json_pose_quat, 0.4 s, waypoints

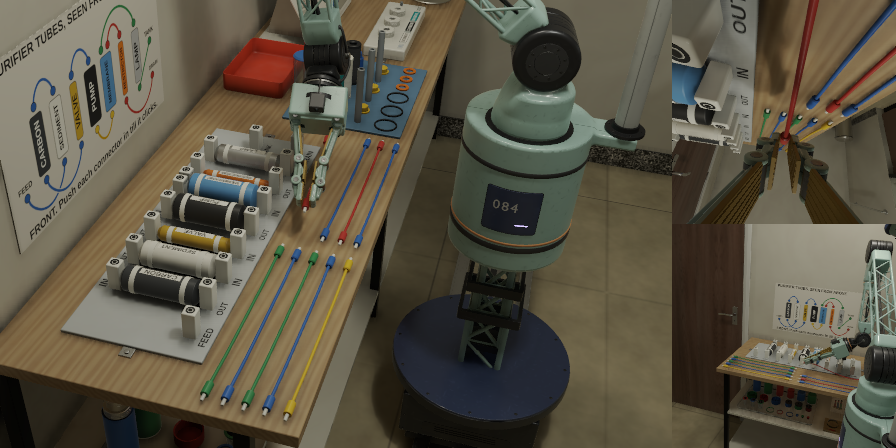R 382 -414 96, 85 14 -50, -16 99 1, 13. Base. Camera 1765 -29 1075, -79 -18 -59, -26 96 5
{"arm": {"position": [0.382, -0.414, 0.096], "rotation": [0.496, -0.066, 0.865, 0.042], "gripper": 0.013}, "base": [0.000, 0.000, 0.000]}

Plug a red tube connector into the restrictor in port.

{"arm": {"position": [0.503, -0.402, 0.202], "rotation": [0.332, -0.041, 0.942, 0.038], "gripper": 0.008}}
